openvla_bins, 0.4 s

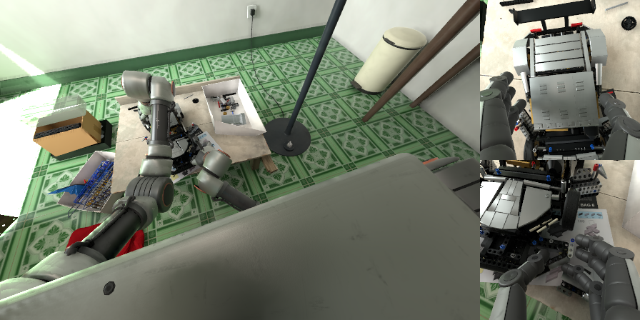R -182 -27 729, -47 -16 87, 73 -62 28, 38, tips 0 -25 148, 23 30 146, 0 30 146, -23 8 145. L -363 -203 722, -21 12 97, 94 -23 24, 126, tips 0 69 144, 23 -74 146, 0 -74 146, -23 -60 148. Base. Camera 660, 0 -49 -87

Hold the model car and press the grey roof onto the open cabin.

128 128 128 128 128 128 68 128 128 128 128 128 128 128 128 128 128 128 128 111 128 119 154 122 160 255 128 131 128 128 128 128 128 128 128 128 121 127 128 128 128
